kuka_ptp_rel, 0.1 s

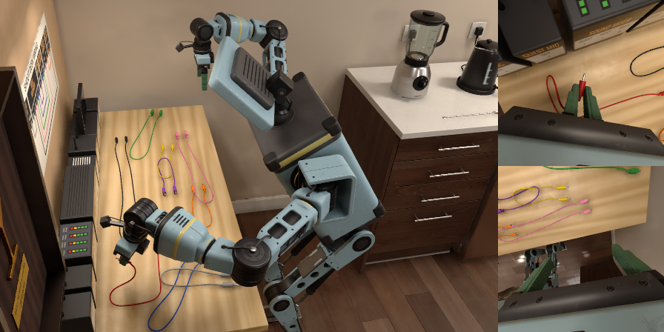R joints 62 122 -9 115 125 -98 17, 313 -475 285, 0 0 -100, 0 -100 0, 110. L joints 117 45 -77 84 84 -80 7, 646 257 103, 28 -19 -94, -54 -84 1, 11. Torso joints 335. Base. Camera 568 1290 1184, -21 -78 -59, -97 22 5

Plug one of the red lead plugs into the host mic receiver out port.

R: PTP_REL {A1 0.05, A2 -0.03, A3 -0.09, A4 0.03, A5 -0.04, A6 0.02, A7 -0.01}
L: PTP_REL {A1 0.90, A2 0.87, A3 -1.22, A4 -2.36, A5 -0.89, A6 0.27, A7 3.43}
L: GRIP(0.0)
